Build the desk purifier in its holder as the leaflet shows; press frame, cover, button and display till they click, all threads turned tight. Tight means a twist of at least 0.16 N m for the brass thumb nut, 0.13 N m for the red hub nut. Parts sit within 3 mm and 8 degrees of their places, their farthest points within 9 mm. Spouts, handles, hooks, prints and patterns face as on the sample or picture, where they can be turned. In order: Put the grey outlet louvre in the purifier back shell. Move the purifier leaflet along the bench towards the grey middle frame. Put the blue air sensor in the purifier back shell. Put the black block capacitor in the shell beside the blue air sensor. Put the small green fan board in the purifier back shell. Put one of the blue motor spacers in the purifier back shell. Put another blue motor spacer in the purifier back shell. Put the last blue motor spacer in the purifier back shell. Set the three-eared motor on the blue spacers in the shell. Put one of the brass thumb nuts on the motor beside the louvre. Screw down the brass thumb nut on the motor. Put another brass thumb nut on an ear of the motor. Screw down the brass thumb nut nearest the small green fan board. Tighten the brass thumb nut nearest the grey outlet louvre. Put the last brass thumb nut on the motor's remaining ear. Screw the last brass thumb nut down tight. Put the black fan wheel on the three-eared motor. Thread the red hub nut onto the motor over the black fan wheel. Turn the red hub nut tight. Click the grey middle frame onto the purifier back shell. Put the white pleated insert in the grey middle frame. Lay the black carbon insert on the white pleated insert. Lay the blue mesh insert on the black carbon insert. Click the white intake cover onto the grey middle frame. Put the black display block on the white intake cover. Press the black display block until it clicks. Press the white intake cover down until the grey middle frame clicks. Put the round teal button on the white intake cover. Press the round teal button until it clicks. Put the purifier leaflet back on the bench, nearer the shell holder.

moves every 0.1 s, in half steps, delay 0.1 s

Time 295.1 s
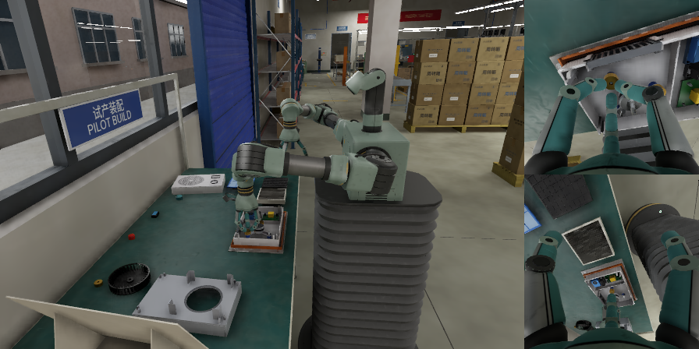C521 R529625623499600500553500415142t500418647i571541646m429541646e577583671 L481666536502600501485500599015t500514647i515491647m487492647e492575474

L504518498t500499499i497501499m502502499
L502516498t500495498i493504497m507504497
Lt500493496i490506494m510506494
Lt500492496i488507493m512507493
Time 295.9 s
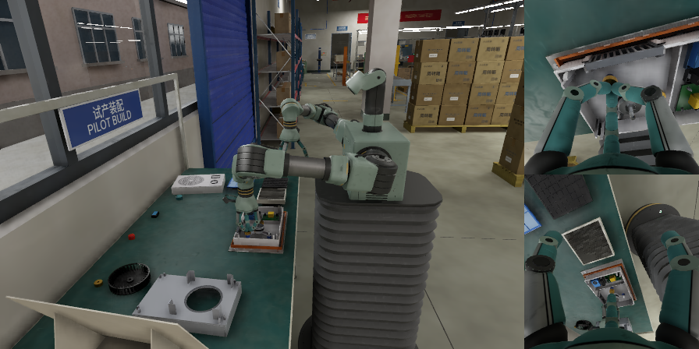C521 R529625623499600500553500415142t500418647i571541646m429541646e577583671 L481668537501600501483499598002t500509644i508496644m492496644e492576475

L503508496500582500500t500509505i504497503m495497503
L504508498500622500500t500510505i505497503m495496503
L504508498500642500500i505497503
L504508498502648500500t500511504i506497503m495495503
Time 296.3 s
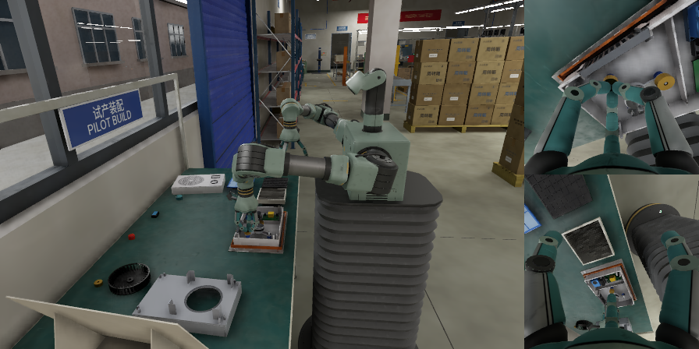C521 R529625622499600500553500415142t500418647i571541646m429541646e577583671 L480668536501600501526499597005t500510645i509494645m490495645e492575475

L504510498502650500500t500512504i507497503
L504510498502650500500t500512504m495495503
L504510498502650502500t500499499i508498503
L506510497502650500500t500499500i508498503m496495503
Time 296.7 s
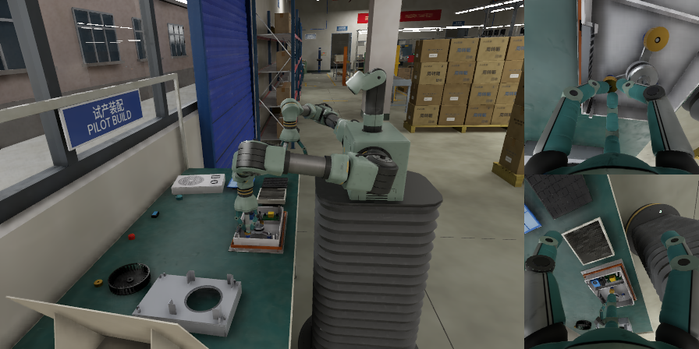C521 R529625623499600500553500415142t500418647i571541646m429541646e577583671 L480668536501600500588499547012t500517648i510493646m488495646e492574476

L506510499502650500500t500499500m497494503
L504510500502650500500t500498499i508500503m497494503
L504510500502650500500t500498499i508501503m497494503
L504510500502646500500t500498499i508502503m498493503
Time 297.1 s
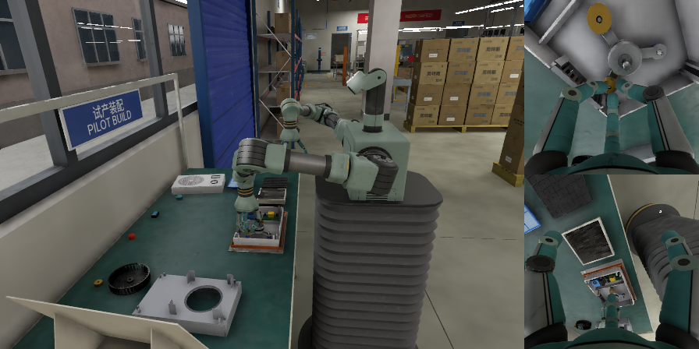C521 R529625622499600500553500415142t500418647i571541646m429541646e577583671 L480668536501600500594499467013t500515647i511491646m487495646e492573477

L506510501502628500500e503488524
L508510501502588498500e505480526
L510510501500548498500i509504504m499490504
Li509504503m499490503
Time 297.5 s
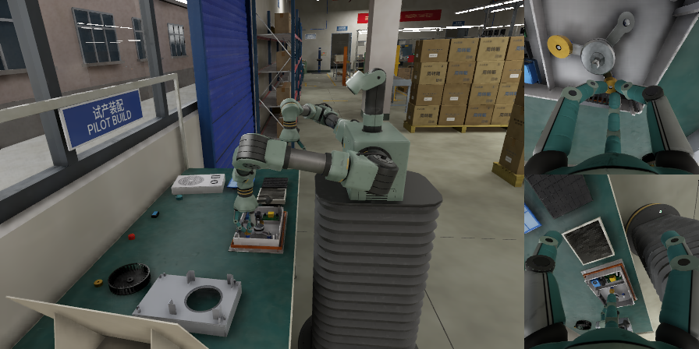C521 R529625622499600500553500415142t500418647i571541646m429541646e577583672 L480668536501600501555500417012t500514647i511491647m485498646e493570479

L502498498500490500500e498510496
Li509503503m500489503e497512492
Li507502502m501489502
Li496499499
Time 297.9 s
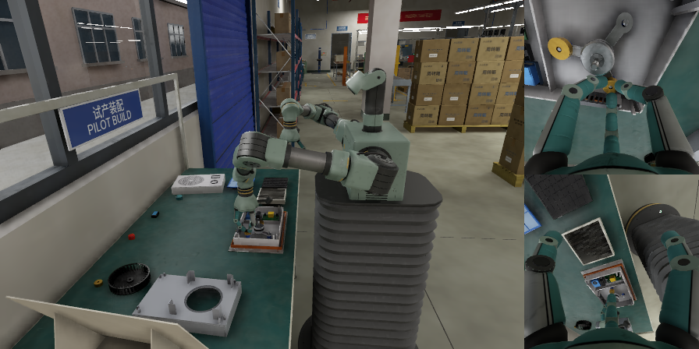C521 R529625623499600500553500415142t500418647i571541646m429541646e577583672 L480667536501600500556500417015t500514647i518495649m487493647e493569479

Li493498497
L504498500m498495502
L506494501m499504499
L508492501500476502500t500508500i506495499m493503498
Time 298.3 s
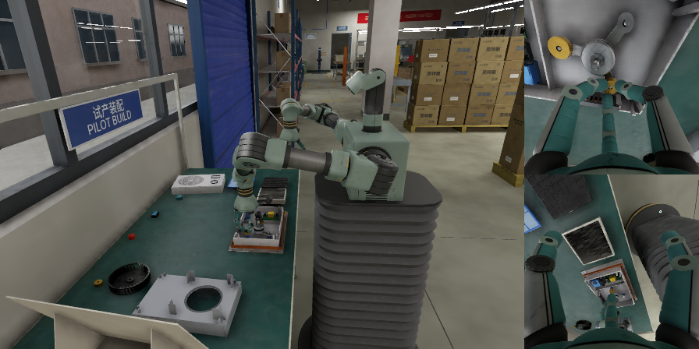C521 R529625623499600500553500415142t500418647i571541646m429541646e577583672 L480668536501600500557500418016t500514647i513493647m488485649e493569479

L508492499500432502500t500509500i507495500m493502498
L506496497500390500500
L502496498500366500500m497500500
L502498498500356500500
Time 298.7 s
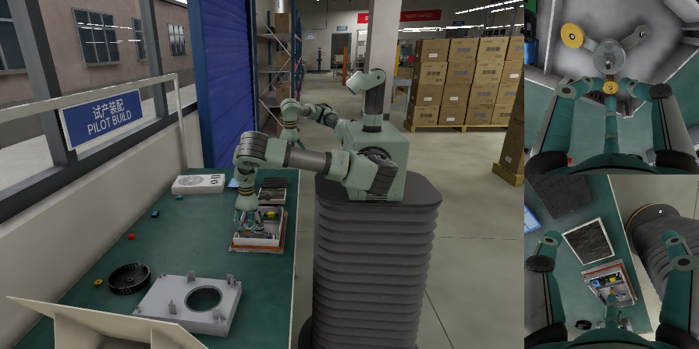C521 R529625623499600500553500415142t500418647i571541646m429541646e577583672 L481667536500600500584500445028t500522647i519489647m481488647e493568479

L500498500500354500500
L502498498500354500500
L502498498500354500500
L504496500500354500500
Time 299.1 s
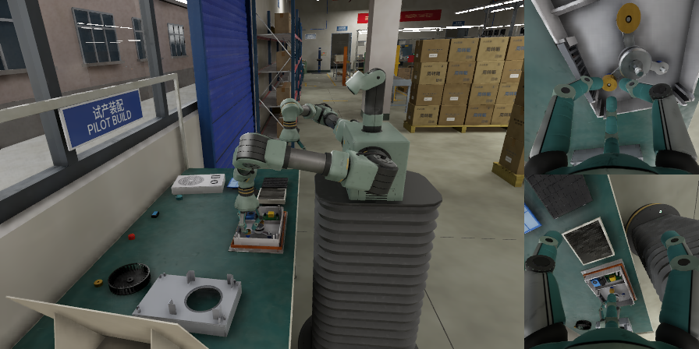C521 R529625622499600500553500415142t500418647i571541646m429541646e577583672 L481667536500600500599500513028t500521646i520488647m481489647e493569478

L504496501500354500500t500503501
L504498500502354500500
L504498500502354500500t500504502
L504498498500354500500
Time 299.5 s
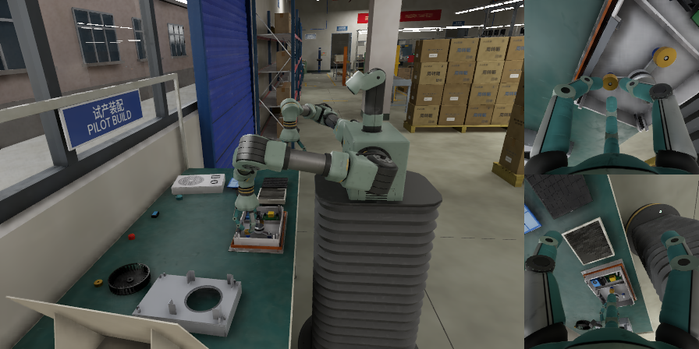C521 R529625623499600500553500415142t500418647i571541646m429541646e577583672 L481667536500600500558500582029t500522646i520488647m481489647e493570478

L502498498500354500500t500501500e498508502
L500500498500378500500t500499500
L494502499500422500500
L494506499t500499500
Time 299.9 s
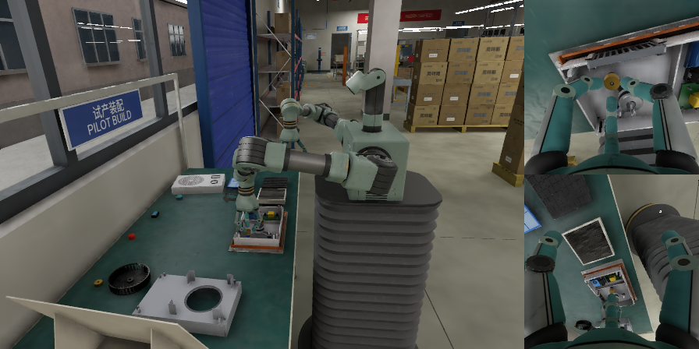C521 R529625623499600500553500415142t500418647i571541646m429541646e577583672 L481667536500600500475500597030t500523647i520488647m481489647e493571477

L496512499500488500500
L500514498
L502514498
L502510498
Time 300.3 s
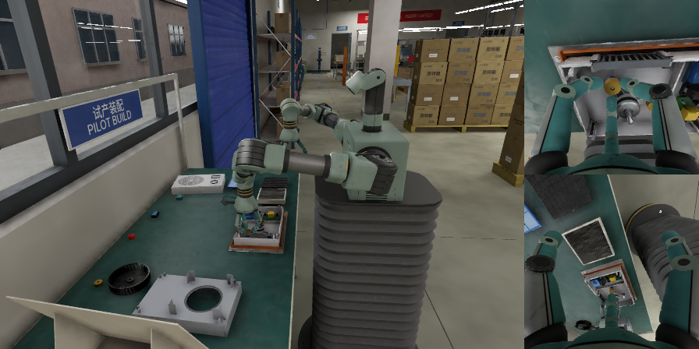C521 R529625623499600500553500415142t500418647i571541646m429541646e577583672 L480669537500600500466500594029t500523647i520488647m481489647e492573477

hold
hold
hold
Lt500494500i495503500m505503500
hold
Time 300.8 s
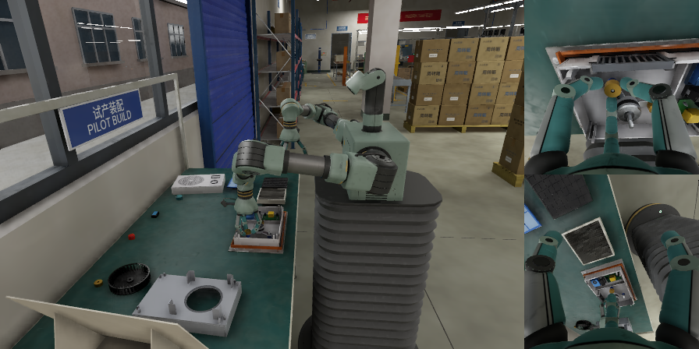C521 R529625623499600500553500415142t500418647i571541646m429541646e577583672 L480670537500600500466500594029t500523647i520488647m481489647e492574477

Lt500496500i495503500m505503500
Lt500500499i495503500m501501499
Lt500493497i494504497m507505496
Lt500482492i482510489m519512489
Lt500473486i472516479m530517479
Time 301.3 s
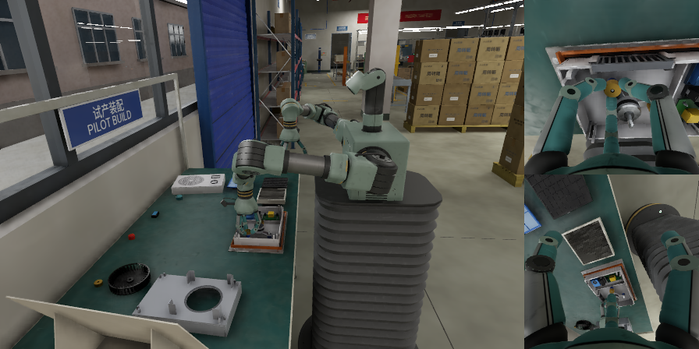C521 R529625623499600500553500415142t500418647i571541646m429541646e577583672 L480670537500600500466500594022t500521648i515491648m483490647e492574477

Lt500471483i470517476m533519475
hold
hold
L504496498500522500500t500473484
L504496498500544500500
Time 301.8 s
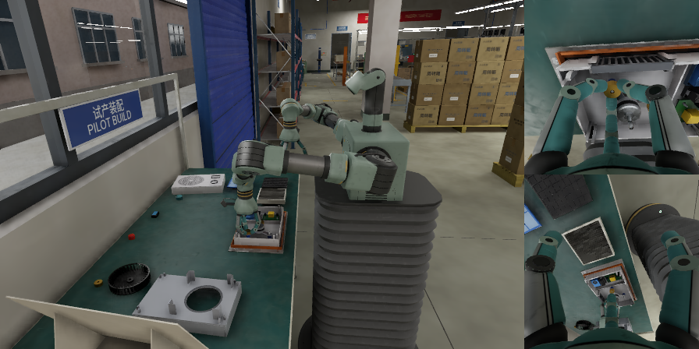C521 R529625623499600500553500415142t500418647i571541646m429541646e577582672 L480670537500600500466500594018t500518647i513492646m484491647e492574477

L502496498500562502500
L502496498500566502500
L502496498500568502500i473520477m535516474
L502496498500568500500t500476486i477520480m534512478
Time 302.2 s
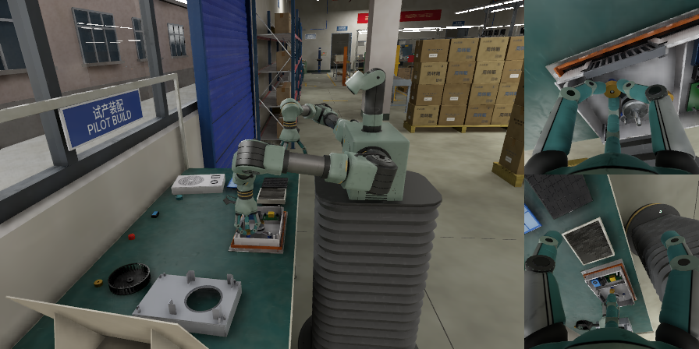C521 R529625623499600500553500415142t500418647i571541646m429541646e577582672 L480671537500600500497500600018t500517646i510489645m482495647e492574478

L502496498500568500500t500474485i476523478m537511475
L502496498500568500500i477524478m538511475
L502496498500570500500t499474485i478525478m538510475
L502498498500498500500t499474485i479526479m539509475
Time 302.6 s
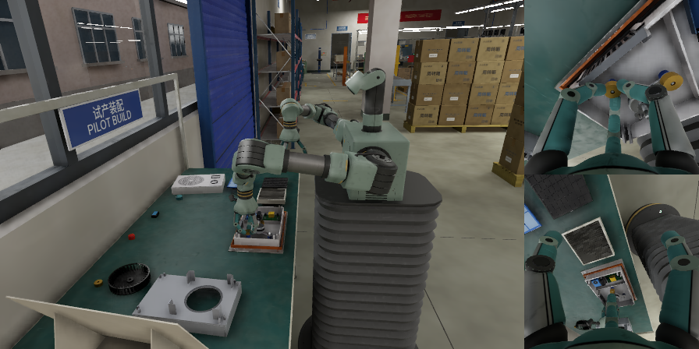C521 R529625623499600500553500415142t500418647i571541646m429541646e577582672 L480670537500600500530500595018t500517646i509488645m481496647e492573478

Lt499474485i480527479m540507475
Lt499474484i481528478m540507474
Lt499474485i478527477m540508474
hold
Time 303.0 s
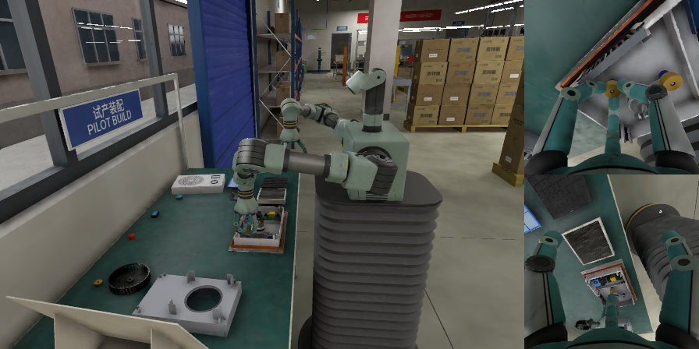C521 R529625623499600500553500415142t500418647i571541646m429541646e577582672 L480670537499600500529501596018t500517646i511489646m482494647e492573478

hold
L501498496502506498500t499474485i477527476m539508474
L501498496502514498500t499474485m540508474
L501498496502522498500t499474485i478528476m540507474
L500498498500526498500t498474484
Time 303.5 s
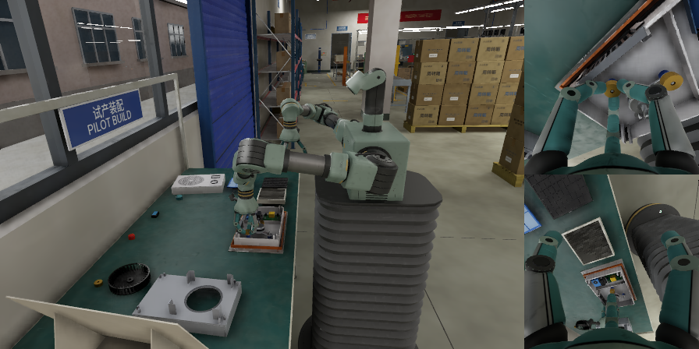C521 R529625623499600500553500415142t500418647i571541646m429541646e577583671 L480670537499600500531501595018t500517647i511489646m482494647e492573478

L502498498500494500500t498473484i478529476
Lt498473484i479529476m540508473
Lt498473484
Lt498473484
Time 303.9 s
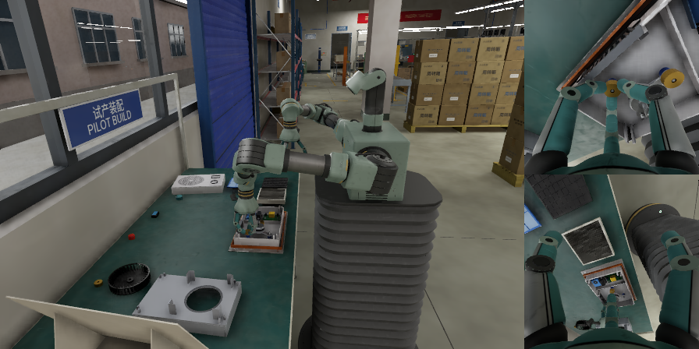C521 R529625623499600500553500415142t500418647i571541646m429541646e577583671 L480670537498600500532501595018t500518647i512490646m485491647e492573478

Lt498473485m537511474
Lt499484493i485517488m522509488
Lt500498499i499501499m500503500
Lt500501500i501499500m496501501
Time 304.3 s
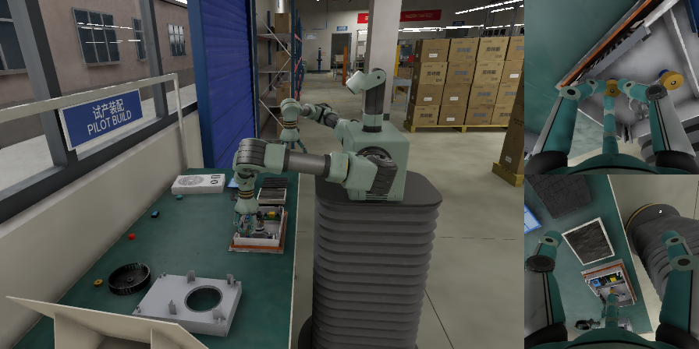C521 R529625623499600500553500415142t500418647i571541646m429541646e577583671 L480670537498600500530501595018t500518647i513491646m488488646e492573478

Lt500501499i502499500m497500500
hold
hold
L502500498500486500500t500506499i509497500m494498499
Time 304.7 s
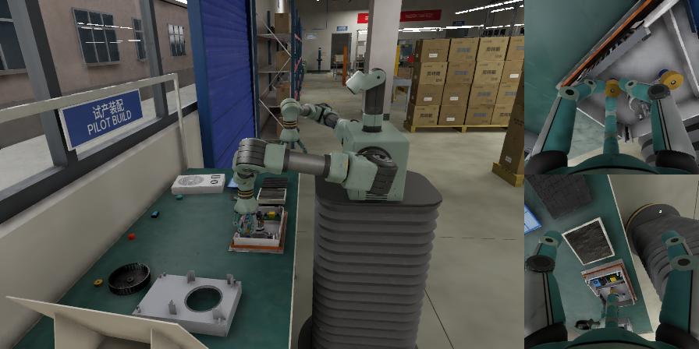C521 R529625623499600500553500415142t500418647i571541646m429541646e577583672 L480670537499600500531501595023t500521647i513489646m483488647e492573478

L502500498502454500500i511497500m493498499
L502500498502438500500t500505500i512497500m495499500
L500498498502450500500t500501500i512497501
Li510496502
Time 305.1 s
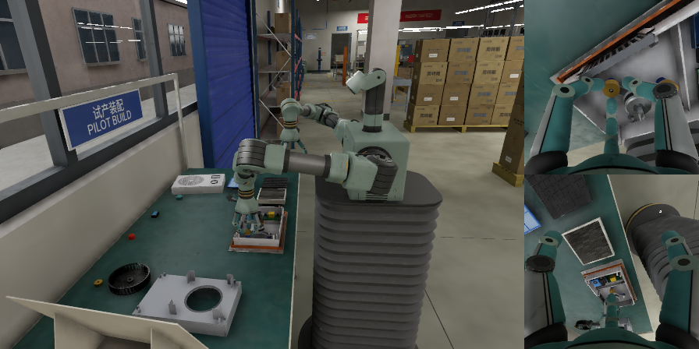C521 R529625623499600500553500415142t500418647i571541646m429541646e577583672 L480670537499600500513500599033t500526646i518490645m478487646e492573478

L500500496500490500500i509495503
Li508494503
Li508494503
L499498494i508493503
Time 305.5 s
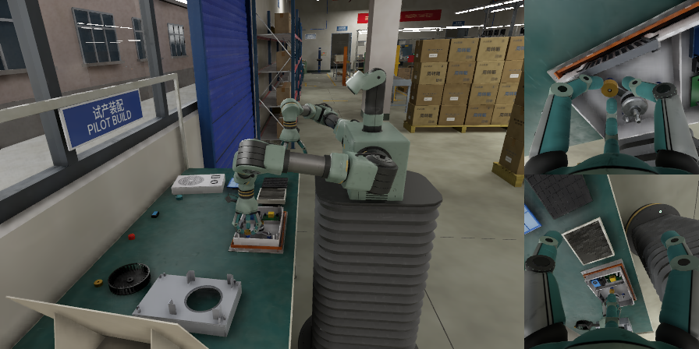C521 R529625623499600500553500415142t500418647i571541646m429541646e577582671 L480670537499600500502500600035t500526646i521490645m477487647e492574478

L499482494i508493504
L499462492t500502501i511491504m498499500
L502446486500490498500i511492503
L511442474500478498500t500502500
L521450455500456498500i498502499
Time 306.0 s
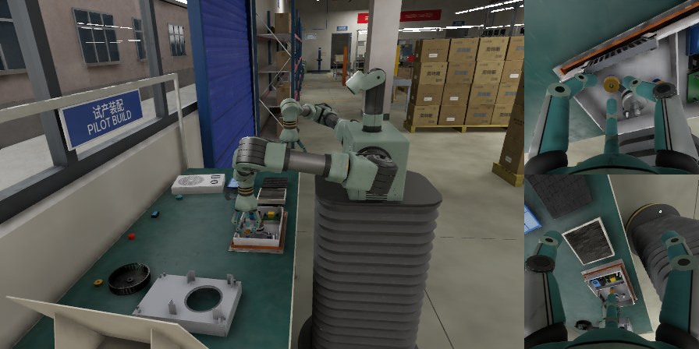C521 R529625622500600500553500415142t500418647i571541646m429541646e577582671 L480666536499600500501500600043t500527647i530482649m476486647e493571477

L530462434500436500500i494504498
L536474419500420500500i493505498
L537480411500414500500
L539482409500410498500
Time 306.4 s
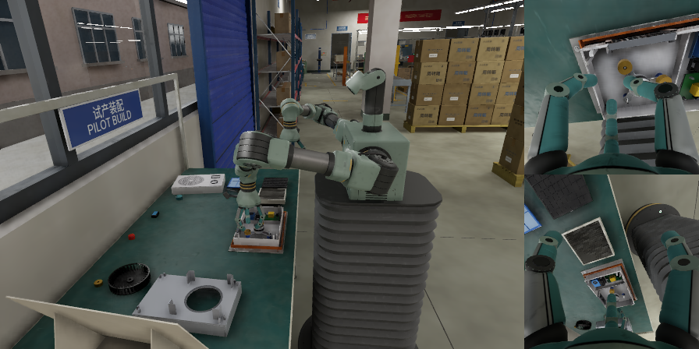C521 R529625623499600499553500415142t500418647i571541646m429541646e577583672 L483659528499600500471500596042t500528646i527484647m476486647e495565467

L539482409500410498500
L539482410498410498500e524486416
L541482410498410498500e528486416
L539482410498410498500
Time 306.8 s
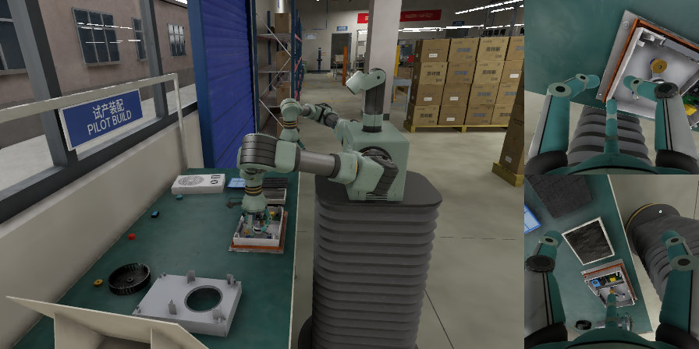C521 R529625622499600500553500415142t500418647i571541646m429541646e577583672 L489657515500600500433500574041t500528646i525486647m475486647e498563452

L539482408500410500500
L539482408500410500500
L539482408500410500500
L539482408498410498500
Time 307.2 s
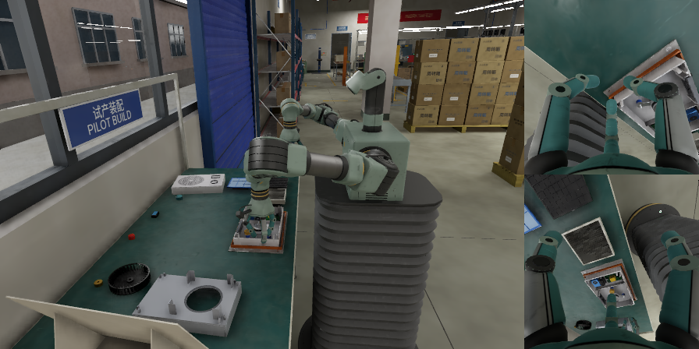C521 R529625623499600499553500415142t500418647i571541646m429541646e577583672 L495654500501600500405501532041t500528646i525486647m475486647e504562437

L539482410498410498500e556522400
L539482410498410498500e564526397
L541482410500410498500
L539482410500410500500
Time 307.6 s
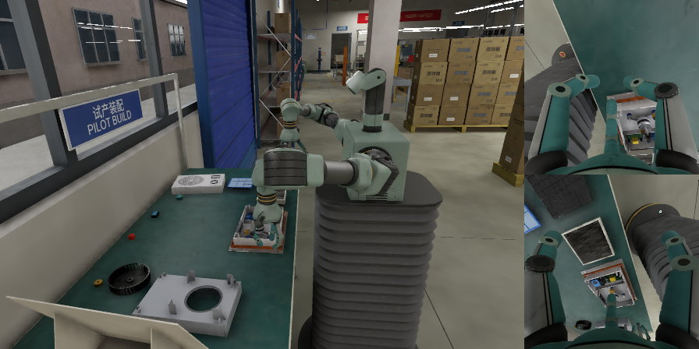C521 R529625622499600499553500415142t500418647i571541646m429541646e577583672 L502651484501600500403501475041t500528646i525486647m475486647e513564421

L539482410500410500500e585540407
L539482410498410500500e590546410
L539484410498410498500e594548416
L539484410498410498500e600540425
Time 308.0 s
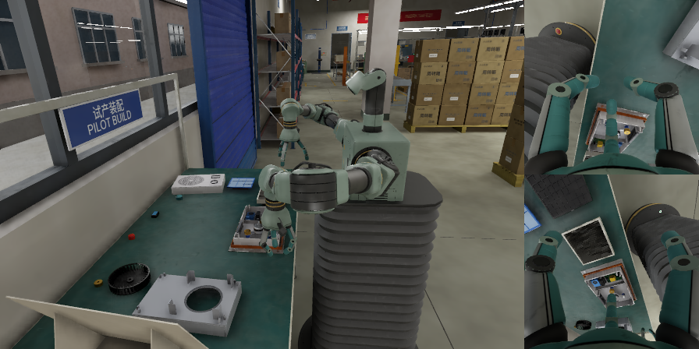C521 R529625622499600500553500415142t500418647i571541646m429541646e577583672 L508648469501600501428501431041t500528646i525486647m475486647e527570404

L539482410498412500500
L539482410498412500500
L539482410498412500500
L539482410500410498500
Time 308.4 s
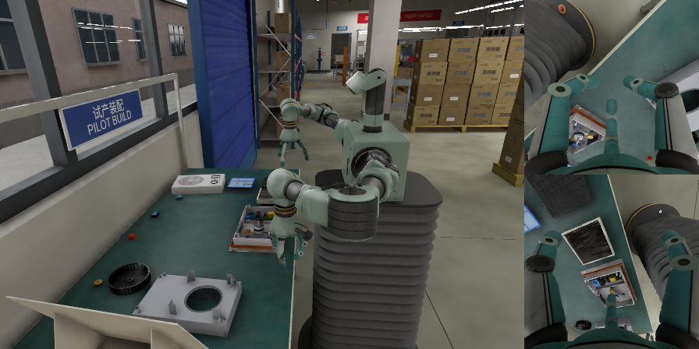C521 R529625622500600500553500415142t500418647i571541646m429541646e577583672 L513646456501600501465501406041t500528646i525486647m475486647e545578392

L540482412500410498500
L540482412498410498500
L540482412498412500500
L539482410498412500500
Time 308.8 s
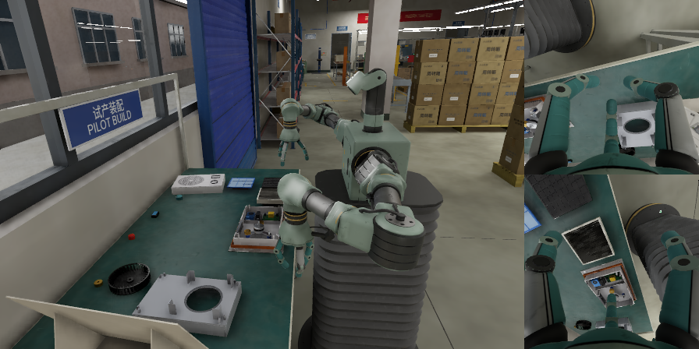C521 R529625622499600500553500415142t500418647i571541646m429541646e577583672 L519644442501600502515501401041t500528646i525486647m475486647e564589385

L539482410498412500500e588568497
L539482410498410498500
L540482412498410498500e579536502
L540482412498410498500e581512502
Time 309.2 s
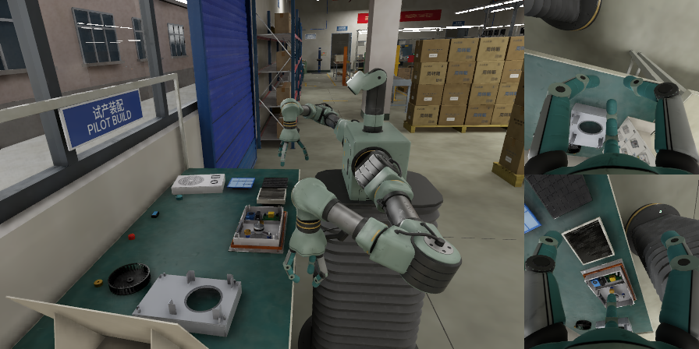C521 R529625622499600500553500415142t500418647i571541646m429541646e577583672 L526641425501600502566501425041t500528646i525486647m475486647e580601384

L540482412498410498500e577492505
L540482412498410498500e579480504
L539482410498412498500
L539482410498412498500
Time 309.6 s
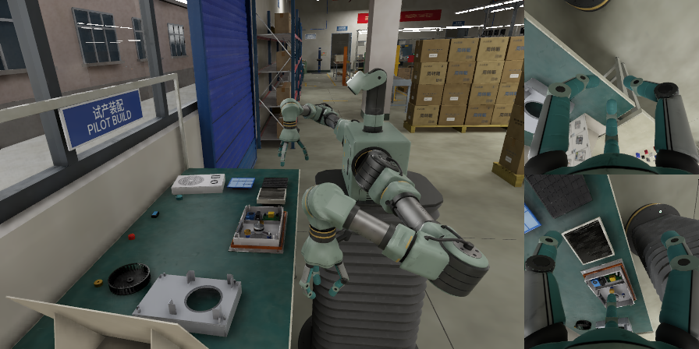C521 R529624622499600500553500415142t500418647i571541646m429541646e577583671 L532638411501600502594500467041t500528646i525486647m475486647e593602385

L539480410498412498500e558486509
L540480412498412500500
L538482415498414498500
L533484427498426500500
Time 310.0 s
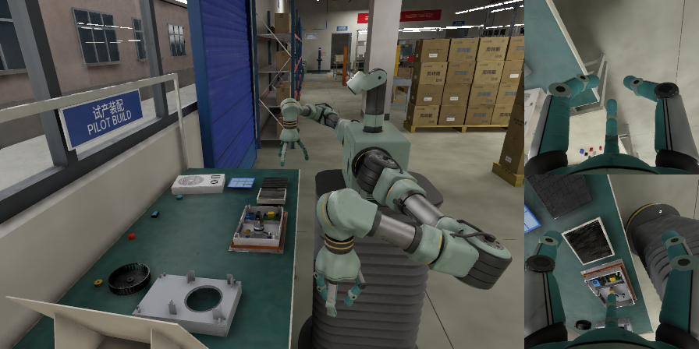C521 R529625622499600500553500415142t500418647i571541646m429541646e577583671 L538635396501600501599499516041t500528646i525486647m475486647e604599386

L527488442498440498500
L518492464498462500500
hold
hold
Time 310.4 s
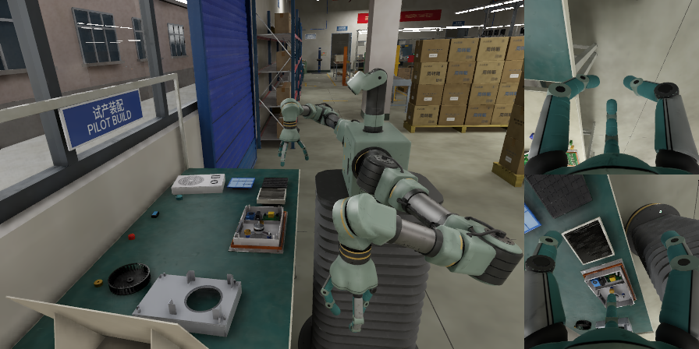C521 R529625622499600500553500415142t500418647i571541646m429541646e576583671 L543634386501600501586499551041t500528646i525486647m475486647e608599387

hold
hold
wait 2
L502498504
hold
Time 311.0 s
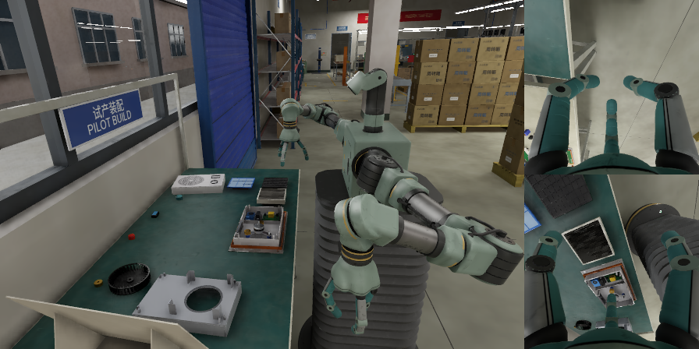C521 R529625622499600500553500415142t500418647i571541646m429541646e576583671 L543633385501600501584499554041t500528646i525486647m475486647e609599387

hold
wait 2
B500500499
B499502495
B498504488
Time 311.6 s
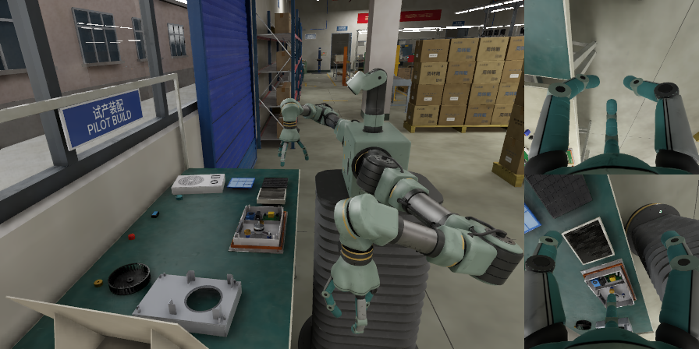C521 R529625622499600500553500415142t500418647i571541646m429541646e577583671 L543634385501600501585499553041t500528646i525486647m475486647e609599387

B496507480
B495510472
B494513466
B494515459
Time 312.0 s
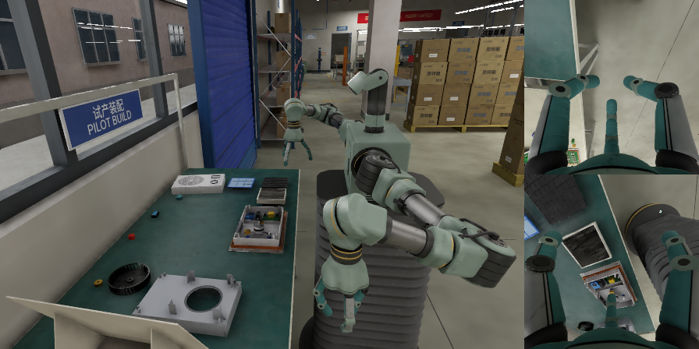C521 R535625623500600500549500413142t500418647i571541646m429541646e585583670 L537633386501600500587499549041t500528646i525486647m475486647e603599384

B493517453
B492519446
B490521441
B490523436
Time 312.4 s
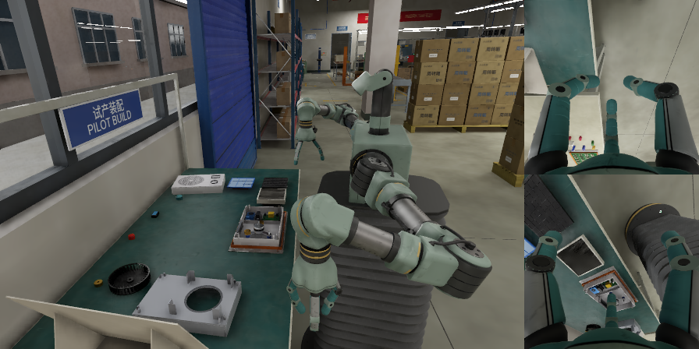C521 R550625623499600500537500407142t500418647i571541646m429541646e605583663 L521633388501600500593499537041t500528646i525486647m475486647e586599378

B489525431
B489526426
B488528422
B488529418
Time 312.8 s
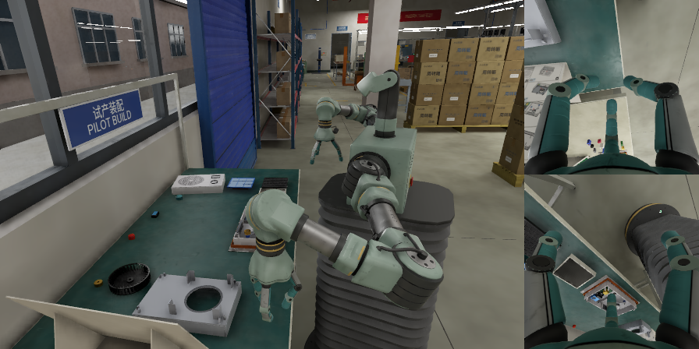C521 R572625621499600500518500402142t500418647i571541646m429541646e634583649 L499633395501600500598499519041t500528646i525486647m475486647e560599373

B487531415
B487531413
B487532412
B487532410
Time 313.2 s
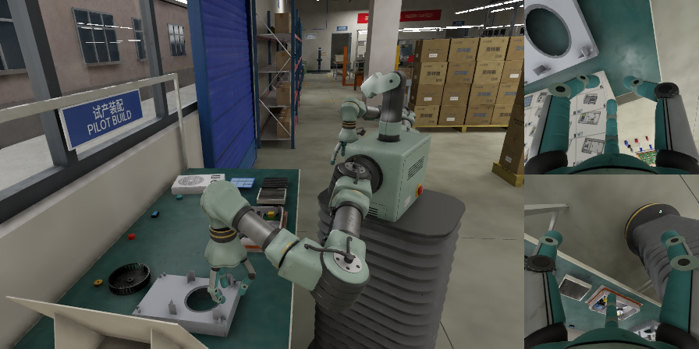C521 R598625611499600500494500400142t500418647i571541646m429541646e665583624 L473633410501600500600499495041t500528646i525486647m475486647e528599374

B487533409
B487533410
B487533411
B487532412
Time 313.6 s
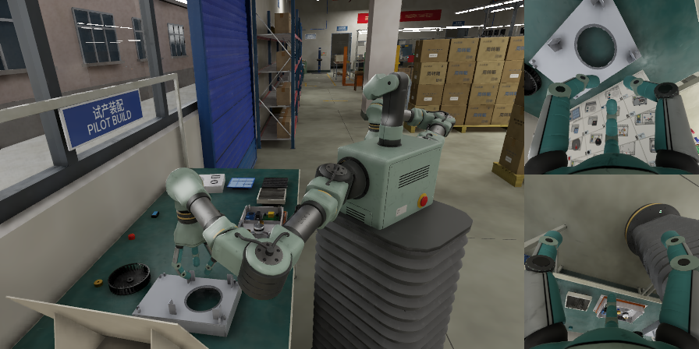C521 R622625595499600500469500405142t500418647i571541646m429541646e691583590 L450633432501600500595499470041t500528646i525486647m475486647e494599383

B487531413
B487530415
B487529418
B488528422
